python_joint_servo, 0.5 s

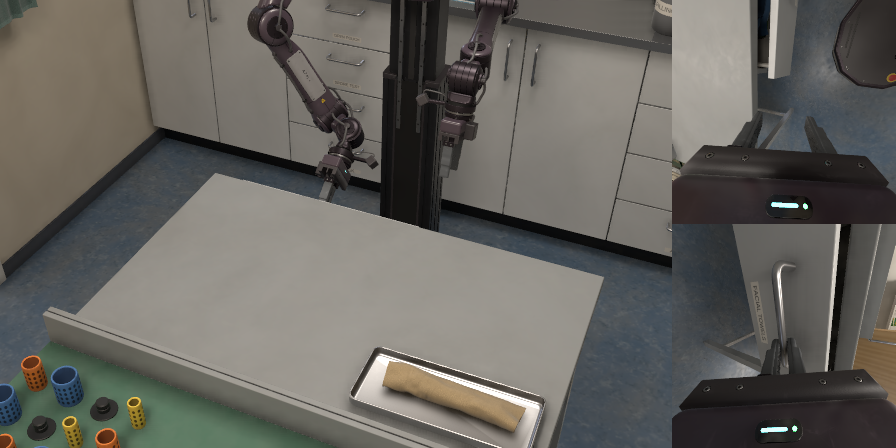R joints 34 10 -139 61 52 -63 4, 366 -67 758, 83 0 -56, 56 0 83, 10. L joints -37 -5 6 127 -7 -72 -90, 328 239 937, 31 0 -95, -95 0 -31, 61. Torso joints 905. Base. Camera 1916 695 2069, -71 -33 -62, -41 91 -1
right.servo_j([0.588, 0.167, -2.430, 1.070, 0.911, -1.100, 0.074])
right.gripper.move(0.010)
left.servo_j([-0.641, -0.083, 0.102, 2.219, -0.123, -1.256, -1.579])
left.gripper.move(0.061)
torso.move(0.905)
base.move(0.000, 0.000, 0.000)

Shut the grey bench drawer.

right.servo_j([0.553, 0.171, -2.324, 0.977, 0.891, -0.997, 0.034])
right.gripper.move(0.000)
left.servo_j([-0.635, -0.084, 0.104, 2.216, -0.125, -1.260, -1.579])
